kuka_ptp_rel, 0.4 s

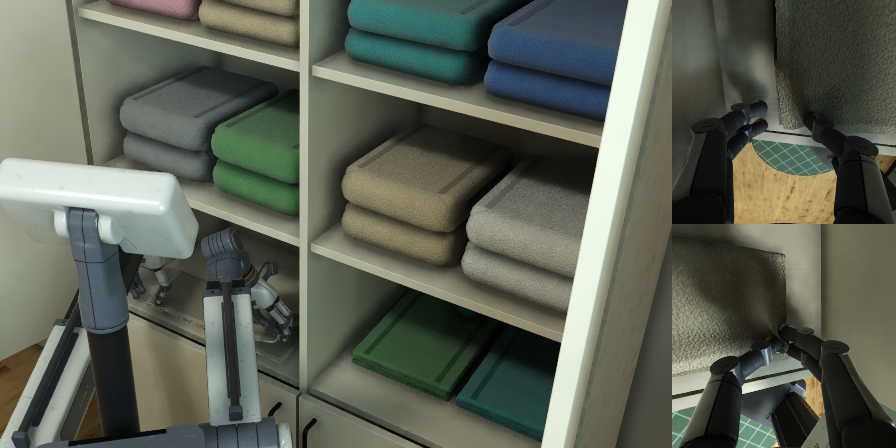R joints 3 110 9 -29 -107 119, 449 -306 915, -2 -46 -89, -66 -66 36, 1, tips 0 -11 145, 12 4 147, -12 9 148. L joints -19 102 251 -3 -100 67, 682 -36 883, 4 3 -100, -67 -74 -5, 39, tips 0 30 146, 12 -26 147, -12 -26 147. Torso joints 472. Camera -979 -85 2026, 84 -20 -51, -21 -98 2

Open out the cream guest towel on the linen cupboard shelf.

R: PTP_REL {A1 -0.49, A2 -0.05, A3 -0.9, A4 -1.42, A5 0.74, A6 -0.16}
R: GRIP(0.0)
L: PTP_REL {A1 0.63, A2 0.24, A3 -5.0, A4 1.11, A5 1.37, A6 -0.66}
L: GRIP(33.3)
L: SET_thumb({thumb_x 0.0, thumb_y -0.9, thumb_z -0.2})
L: SET_index({index_x 0.0, index_y 0.1, index_z -0.1})
L: SET_middle({middle_x 0.0, middle_y -0.3, middle_z -0.7})
